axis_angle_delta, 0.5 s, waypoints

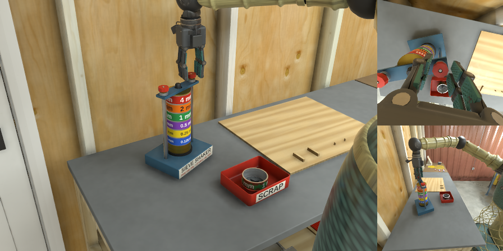R 909 -85 305, 0 0 -100, -6 -100 0, 42. Camera -89 432 718, 78 -40 -48, -46 -89 0

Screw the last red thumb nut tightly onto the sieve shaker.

position: 0.0 0.0 0.0; rotation: 0.00 0.00 -1.00 19.1; gripper: 2.1
